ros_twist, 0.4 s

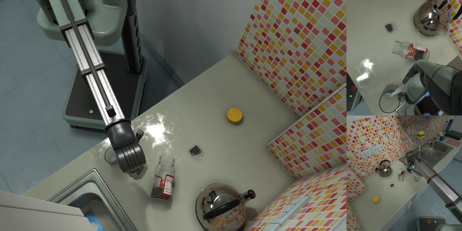R 641 361 992, -24 -62 -75, 29 69 -66, 16, tips 15 25 124, 15 69 126, 6 44 74, -10 40 66. Camera 838 521 2004, -36 -2 -93, -13 99 3

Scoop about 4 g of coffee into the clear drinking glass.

twist: {linear: {x: 0.000, y: 0.000, z: 0.000}, angular: {x: 0.00, y: 0.00, z: 0.00}}
gripper: {position: 0.004}
thumb: {thumb_x: 0.000, thumb_y: 0.009, thumb_z: 0.000}
index: {index_x: 0.000, index_y: -0.016, index_z: 0.000}
middle: {middle_x: 0.000, middle_y: 0.000, middle_z: 0.000}
ring: {ring_x: 0.000, ring_y: 0.000, ring_z: 0.000}
